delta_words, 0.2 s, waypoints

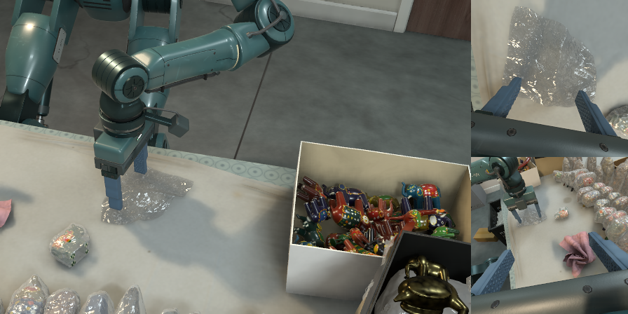R -430 497 727, 79 50 -36, -41 -1 -91, 110. L -133 675 694, 0 100 0, -31 0 -95, 80. Camera 699, 4 66 75, 100 -6 0

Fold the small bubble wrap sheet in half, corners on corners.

R right 0 L left 1 down 10 tipaway 0
